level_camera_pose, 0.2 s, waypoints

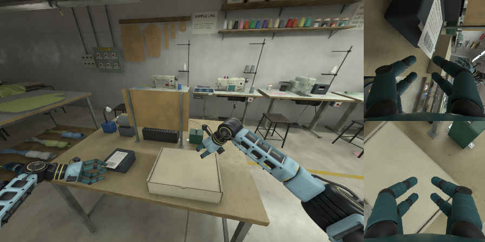R 110 424 462, -29 87 41, 81 0 59, 24, tips 18 -20 131, 19 20 131, -19 20 131, -19 -20 131. L -386 498 403, 79 47 40, 42 -88 21, 29, tips 19 23 131, 19 -22 131, -19 -22 131, -19 22 131. Base. Camera 581, 0 48 88, 100 0 0
R528606365471587541581500559024t500500500i500500500m500500500r500500500 L403624351579547540542412521029t500500500i500500500m500500500r500500500 B500500500

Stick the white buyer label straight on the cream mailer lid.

R528606366471587541581500559024i500499500r500501499 L406626355579547540542412521018t500494499i500508498m500508498r500492498
